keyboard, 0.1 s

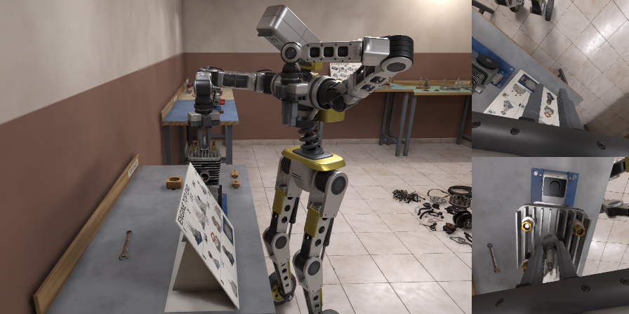R -119 382 1311, 0 100 0, 93 0 36, 20. L 167 250 1107, 0 100 0, 50 0 -87, 24. Base. Camera 1431, 0 32 95, 100 0 0

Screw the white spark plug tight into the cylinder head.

R> z12
